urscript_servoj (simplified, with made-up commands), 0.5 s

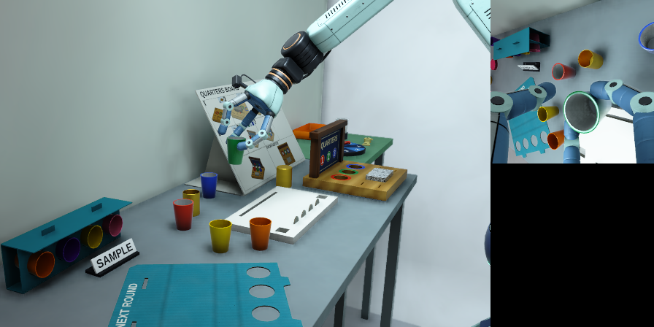R joints -7 22 98 64 32 83, 586 199 173, 42 55 -72, -43 -57 -70, 43, tips 0 -28 147, 26 15 147, -26 15 147. Torso joints 209. Base. Camera 129 1127 398, 40 -88 -26, -91 -42 1
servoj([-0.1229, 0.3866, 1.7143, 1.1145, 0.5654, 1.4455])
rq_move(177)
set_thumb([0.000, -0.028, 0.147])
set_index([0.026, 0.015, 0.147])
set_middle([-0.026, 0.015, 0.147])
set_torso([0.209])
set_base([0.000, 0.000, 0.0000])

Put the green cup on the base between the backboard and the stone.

servoj([0.0386, 0.1714, 2.1145, 1.3835, 0.5877, 1.0773])
rq_move(205)
set_thumb([0.000, -0.029, 0.147])
set_index([0.020, 0.013, 0.146])
set_middle([-0.020, 0.014, 0.145])
